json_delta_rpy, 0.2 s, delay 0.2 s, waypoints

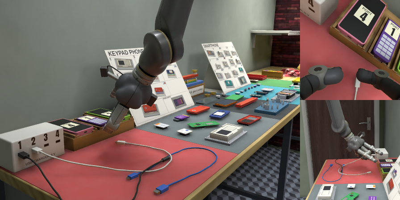R 670 60 899, 60 9 -79, 49 -83 28, 19, tips 0 -23 158, 30 125 157, 0 20 160, -30 124 157. Camera 52 652 1161, 61 -76 -22, -78 -62 1

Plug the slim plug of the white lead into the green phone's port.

{"arm": {"position": {"x": -4.5, "y": -50.1, "z": -30.6}, "rotation": {"roll": 10.6, "pitch": 1.9, "yaw": -13.6}, "grip": 0.12, "thumb": {"thumb_x": 0.0, "thumb_y": -0.1, "thumb_z": 0.0}, "index": {"index_x": 0.0, "index_y": 0.0, "index_z": 0.1}, "middle": {"middle_x": 0.0, "middle_y": -0.5, "middle_z": -0.5}, "ring": {"ring_x": 0.0, "ring_y": 0.7, "ring_z": 0.2}}}
